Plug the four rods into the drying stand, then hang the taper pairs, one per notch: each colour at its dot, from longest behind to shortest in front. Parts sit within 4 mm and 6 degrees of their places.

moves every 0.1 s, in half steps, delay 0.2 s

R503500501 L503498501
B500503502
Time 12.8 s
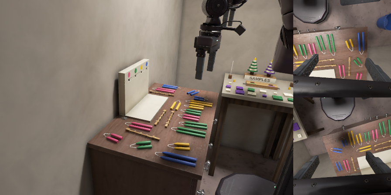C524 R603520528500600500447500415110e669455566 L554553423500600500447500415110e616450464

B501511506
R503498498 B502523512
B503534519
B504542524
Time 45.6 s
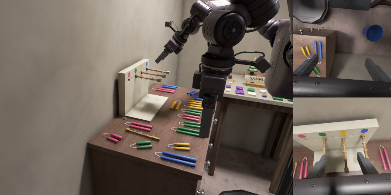C524 R519562508441577523536500593070e612494543 L541564359500600500464500407110e595462411

R503498501
R503488501e495490496 L503488501e495490499
R503472501e496474498 L503472501e496474498
R505458501e496462498 L503456501e497462499
R505452501e498460497 L505450501e500458500
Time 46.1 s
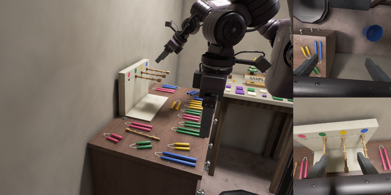C524 R519561508441577523536500593070e612493543 L541563359500600500464500407110e595461411

R504452502e496460498 L504452502e500458500
R503460501e496462498 L504460502e495460499
R503476501e493472497 L503474501e489470497
Re495492499
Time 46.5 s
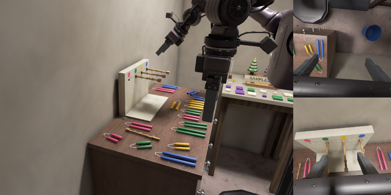C524 R519551508441577523536500593070e613484543 L542554359500600500464500407110e596452411

hold
hold
hold
hold
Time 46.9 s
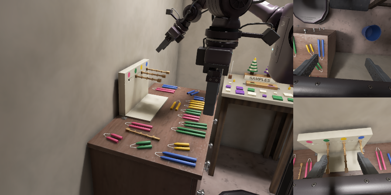C524 R519549508441577523536500593070e612480543 L542551359500600500464500407110e595448411

L476512487482504497460
L446528472461510493460
L420538465445514491460
L405542460438514491500
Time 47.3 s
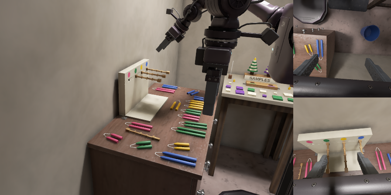C524 R519548508440577523536500593070e612480543 L540552358501600495463496407110e592449413

L400542456434516491460
L402540455431518491460
L405538455431518491460
L403536456431516491466
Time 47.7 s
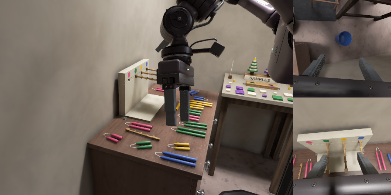C524 R518549509441577523536500593070e612480543 L520561349506588452452461422074e574468428

L399536458434516491500
L400536463434518491500
L404532465435518490500
L410530471441516492500
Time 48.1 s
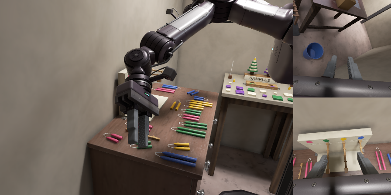C524 R519548509441577523536500593070e613480543 L498569339504553416439434456025e561501436

L430522477452514494500
L453516484465510496500
L477506493480506498500
hold
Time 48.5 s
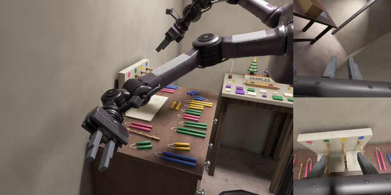C524 R519548508441577523536500593070e613480543 L478576332496514401432428492025e556535425

hold
hold
hold
hold
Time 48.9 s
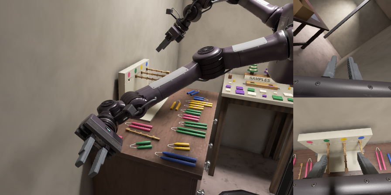C524 R519548508441577523536500593070e613480543 L475577331494505400431428500025e556541419

L506496499
L508494498
L507494500
hold
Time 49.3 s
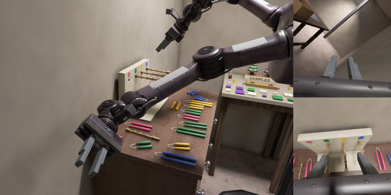C524 R519548508441577523536500593070e613480543 L475577331494505400431428501025e556541420

hold
R503498501
hold
L504494500499500498500
L502488499497502495500
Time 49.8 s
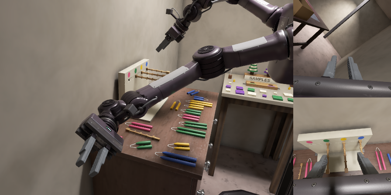C524 R519548508441577523536500593070e613480543 L475577331494505400431428501025e556541420

L500482496494502490500
L498474492493502485500
L495468489491500482500
L495460489488500477500
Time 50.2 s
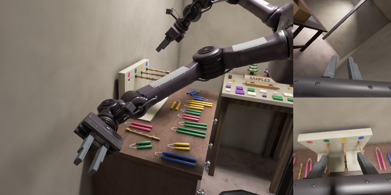C524 R519548508441577523536500593070e613480543 L474574330493503400427432503025e557541420

L493454488487502471500
L490446487485502467500
L490440487483500464500
L490434487479498459500
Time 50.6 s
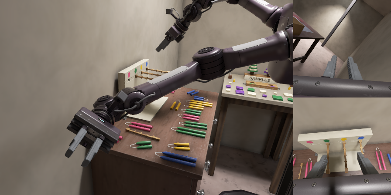C524 R519548508441577523536500593070e613480543 L472567328492497400417446508025e556541418

L489426490476496454500
L489420493474496450500
L488416496472494447500
L488412500470488443500
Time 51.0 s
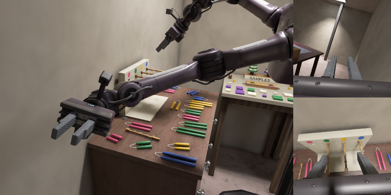C524 R519548508441577523536500593070e613480543 L468551324490482402403481513025e556542415

L488408507466484441500
L487404513465482439500
L489404521463478436500
L492402529460472435500
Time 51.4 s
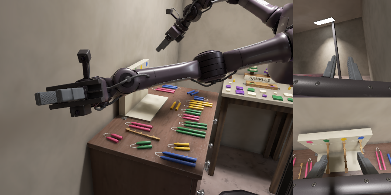C524 R519548508441577523536500593070e613480543 L465532325488464407404527502025e555543412

L493402535458466435500
L496406543456460436500
L498410550453454435500
L497414560451448436500
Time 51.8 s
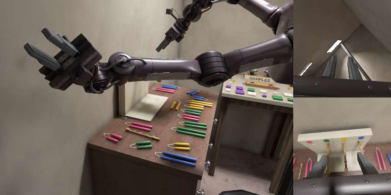C524 R519548508441577523536500593070e613480543 L462511331485445418432566468025e555543408

L499420567451444439500
L502424572451438443500
L503432578449434447500
L501440579448432450500
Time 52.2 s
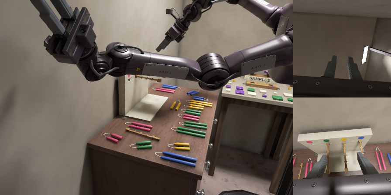C524 R519548508441577523536500593070e613480543 L460494345483425436488566426025e554544403

L499450575450430453500
L497454572451428455500e498498478
L493462570453426458500e501500478
L492472564454426460500e498496478
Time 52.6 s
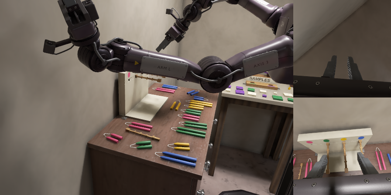C524 R519548508441577523536500593070e613480543 L459482361480411458550527418025e554544398

L489482558455426462500e499492475
L488490554455426464500
L488500549455426469500
L490512546454426472500
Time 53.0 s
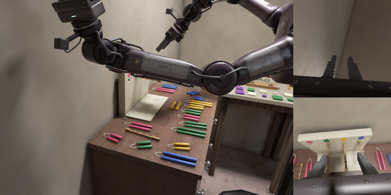C524 R519548508441577523536500593070e613480543 L455477375470408476589482458025e555545392

L491520543453426473500
L493528539453428477500
L497534533452430480500e499492479
L498542527454432482500e501492478
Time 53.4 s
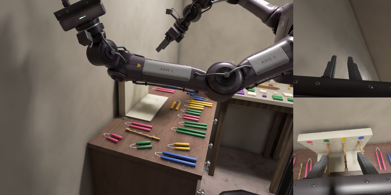C524 R519548508441577523536500593070e613480543 L452481384460409489588458521025e556546384

L500546519455434483500e502496480
L502548518456438485500e502500485
L503552512455440488500e503498486
L504554507456444489500e503498489
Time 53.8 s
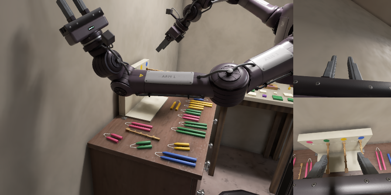C524 R519548508441577523536500593070e613480543 L450491389451413497557465574025e558545377

L507552500459448490500e503498486
L510552496460450492500e504500488
L510552494461454493500e505502492
L511550491465458493500e505502492
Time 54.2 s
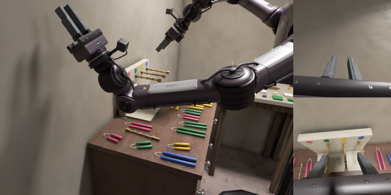C524 R519548508441577523536500593070e613480543 L450504390444417502518490598025e560545371

L512544488468462494500e504500491
L513540487469466495500e503502493
L513538487472468496500e502502496
L512534485475472497500e503504498
